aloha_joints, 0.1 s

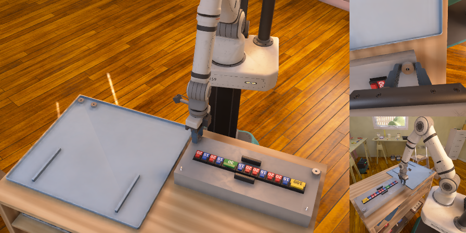R joints 9 34 126 0 20 99, 472 -62 881, 0 0 -100, -95 30 0, 34. Torso joints 556. Base. Camera 1563 72 2003, -72 -14 -68, -18 98 -2
[0.150, 0.586, 2.200, 0.001, 0.356, 1.730, 0.31, 0.556, 0.000, 0.000, 0.000]

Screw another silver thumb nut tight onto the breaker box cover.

[0.150, 0.584, 2.200, -0.001, 0.358, 1.182, 0.31, 0.556, 0.000, 0.000, 0.000]
